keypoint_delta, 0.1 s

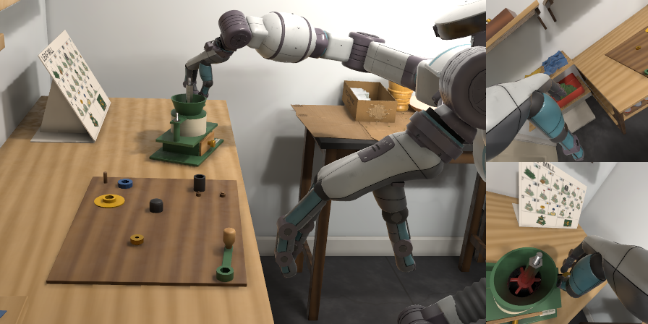R -106 522 1828, 0 100 0, -72 0 70, 13, tips 35 43 151, 34 75 154, 7 79 154. L 144 376 652, 0 100 0, 100 0 4, 119, tips 21 13 152, 30 -130 154, 6 -130 154. Base. Camera 665, 2 37 93, 100 -5 0

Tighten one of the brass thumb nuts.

R501500501510500490492501508t492490501i500509500m501507500 L501499500499501500499501500 B500500500
